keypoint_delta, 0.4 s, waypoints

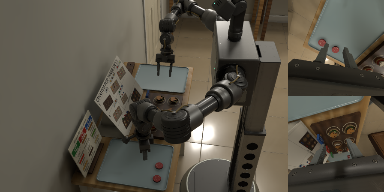R 60 1184 1581, -11 88 -47, 98 1 -22, 60. L -62 1210 998, 0 100 0, -14 0 99, 42. Base. Camera 1346, -3 65 76, 100 5 0

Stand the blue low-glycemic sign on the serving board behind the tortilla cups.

R529488520502497496502496497 L500500499 B500500500
